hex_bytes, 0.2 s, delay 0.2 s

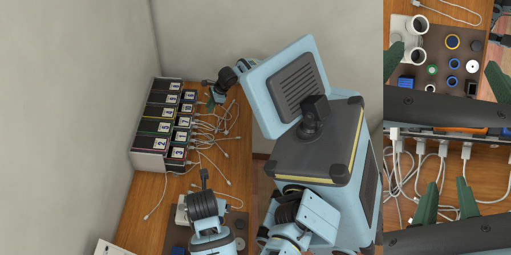R 39 1017 931, -42 90 -8, -18 0 98, 25. L 16 847 354, 10 91 40, 97 0 -24, 110. Base. Camera 1125, -4 78 62, 100 5 0

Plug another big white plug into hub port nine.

6D762683994A85B575C6480080080080080080000E800800800
